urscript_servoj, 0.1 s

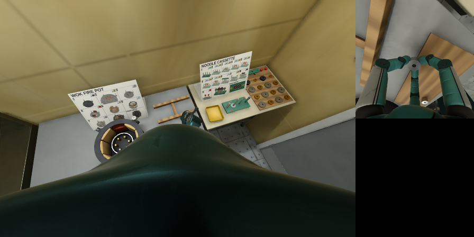R joints 19 -1 88 27 -55 134, 424 -72 53, 1 -1 -100, -95 -30 -1, 21, tips 0 -20 151, 16 9 151, -16 9 151. Torso joints 839. Base. Camera 89 -1 911, 41 -1 -91, -2 -100 0
servoj([0.3255, -0.0182, 1.5356, 0.4785, -0.9642, 2.3414])
rq_move(218)
set_thumb([0.000, -0.020, 0.151])
set_index([0.016, 0.009, 0.151])
set_middle([-0.016, 0.009, 0.151])
set_torso([0.839])
set_base([0.000, 0.000, 0.0000])

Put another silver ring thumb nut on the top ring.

servoj([0.2677, 0.0804, 1.5208, 0.6008, -1.1883, 2.0844])
rq_move(243)
set_thumb([0.000, 0.008, 0.134])
set_index([-0.017, -0.009, 0.125])
set_middle([0.017, -0.009, 0.126])
set_base([0.000, 0.000, -0.0004])
